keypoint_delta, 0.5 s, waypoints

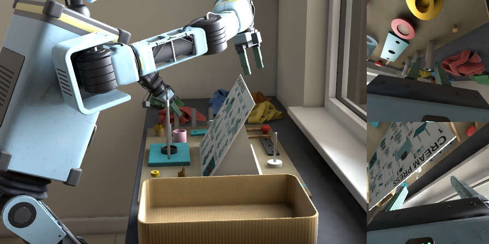R 225 336 1773, 23 97 -11, 46 0 89, 110. L -46 569 2092, 50 81 31, -53 0 85, 34. Base. Camera 654, -1 28 96, 100 3 0

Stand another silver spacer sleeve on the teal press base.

R500500500 L500497500511500480487500519 B500500500
